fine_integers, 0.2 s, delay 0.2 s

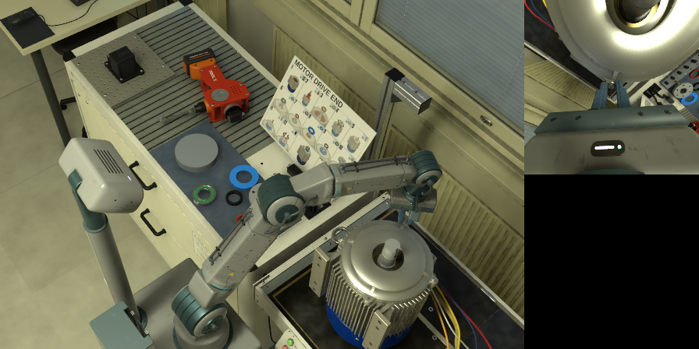R 620 -168 352, 0 0 -100, -69 73 -1, 16. Base. Camera -273 -620 1798, 38 45 -81, 78 -63 2
61975,-16841,35184,-11633,29175,-86,1569,0,0,0

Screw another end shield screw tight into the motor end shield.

61945,-16922,35131,-23549,20890,34,1569,-8,-1,-4
